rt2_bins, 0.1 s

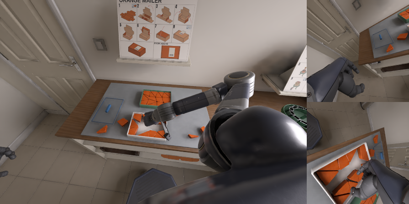R 382 -186 96, 31 -45 -84, 35 87 -34, 26, tips 15 19 124, 15 75 126, 6 43 74, -10 40 66, -21 39 60. L 382 380 264, 0 0 -100, -99 17 0, 21, tips 15 -22 124, 15 -72 125, 6 -43 74, -10 -40 66, -21 -39 59. Base. Head -27 50. Camera 101 -35 669, 57 -30 -77, -46 -89 0

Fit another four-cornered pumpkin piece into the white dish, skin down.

0 128 128 128 128 128 128 186 128 128 128 128 128 128 128 128 128 128 128 128 128 128 128 128 128 128 128 128 128 200 128 128 128 128 128 128 128 128 128 128 128 128 128 128 128 128 128 128 128 128
